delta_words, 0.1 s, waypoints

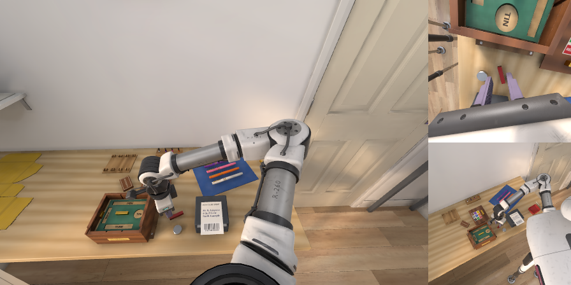R -169 579 293, 0 100 1, -44 -1 90, 30. Base. Camera 654, 0 65 76, 100 0 0

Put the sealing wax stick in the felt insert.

R down 2 tipaway 0 B500500500
